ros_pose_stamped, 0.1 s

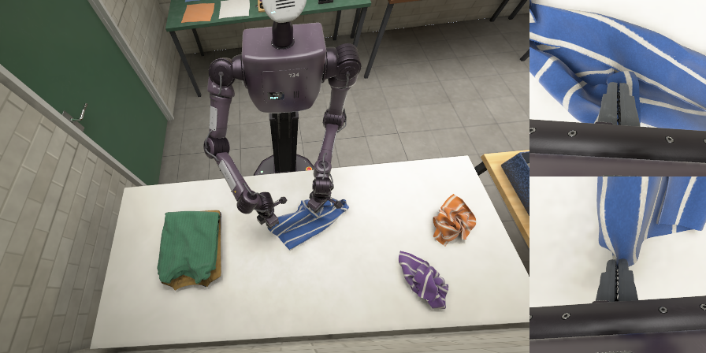R 529 -98 871, 16 1 -99, 80 58 14, 2. L 468 133 872, 16 -1 -99, 70 -71 12, 1. Base. Camera 855 -23 2014, -45 -7 -89, 1 100 -9
right_pose: {position: {x: 0.5291, y: -0.0980, z: 0.8711}, orientation: {x: 0.456, y: 0.886, z: 0.043, w: 0.071}}
right_gripper: {position: 0.0016}
left_pose: {position: {x: 0.4676, y: 0.1329, z: 0.8725}, orientation: {x: 0.922, y: 0.380, z: 0.073, w: 0.034}}
left_gripper: {position: 0.0014}
base: {forward: 0.0000, left: 0.0000, turn_left: 0.000}

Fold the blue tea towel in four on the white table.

right_pose: {position: {x: 0.5254, y: -0.1047, z: 0.8925}, orientation: {x: 0.493, y: 0.863, z: 0.059, w: 0.096}}
right_gripper: {position: 0.0009}
left_pose: {position: {x: 0.4715, y: 0.1408, z: 0.8947}, orientation: {x: 0.896, y: 0.429, z: 0.099, w: 0.050}}
left_gripper: {position: 0.0000}
base: {forward: 0.0001, left: 0.0001, turn_left: 0.000}
